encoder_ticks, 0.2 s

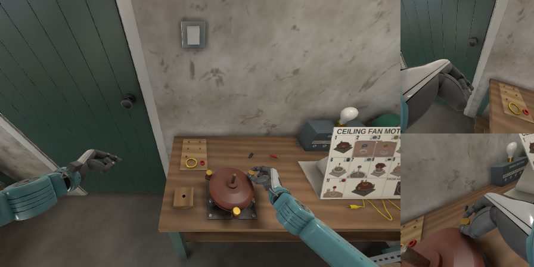R joints 1 38 -31 116 -20 -46 126, 477 -206 97, 58 57 -58, 70 -72 -1, 7, tips 14 33 124, 17 65 126, 7 43 70. L joints 16 80 -42 129 2 -37 139, 461 285 200, 44 -63 -64, -82 -57 0, 0, tips 21 -44 80, 18 -48 124, 6 -44 74. Torso joints 350. Base. Head 0 43. Camera 137 0 631, 73 0 -68, 0 -100 0
2064,2482,1693,3370,1820,1525,3486,7,14,33,124,17,65,126,7,43,70,2236,2959,1574,3519,2074,1629,3626,0,21,-44,80,18,-48,124,6,-44,74,350,0,0,2048,2047,2537

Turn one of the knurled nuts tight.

2044,2360,1705,3373,1685,1386,3521,0,19,64,110,21,33,110,7,43,67,2236,2959,1574,3520,2075,1628,3625,0,22,-44,80,18,-48,124,6,-43,74,350,0,0,2048,2046,2536
